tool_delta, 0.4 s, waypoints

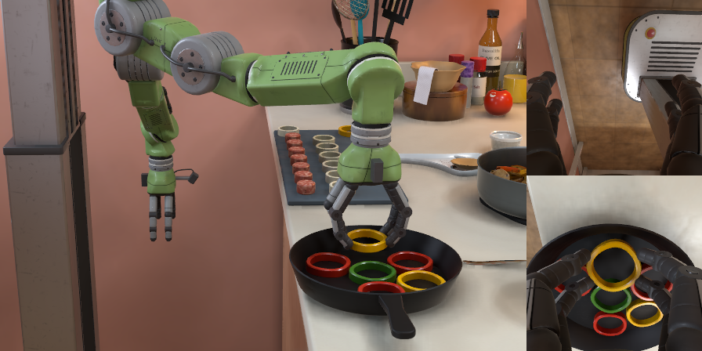R 161 497 1222, 0 100 0, 99 0 12, 50, tips 19 -33 146, 18 33 146, -18 33 146, -18 -33 146. L -249 777 1978, 0 100 0, 4 0 -100, 126, tips 18 74 147, 18 -74 147, -18 -74 147, -18 74 147. Base. Camera 1455, 0 31 95, 100 0 0

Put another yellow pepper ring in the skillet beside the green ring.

R499500510500500500485t500504499i500495499m500494500r500506500 L500500500500500500500 B500500500
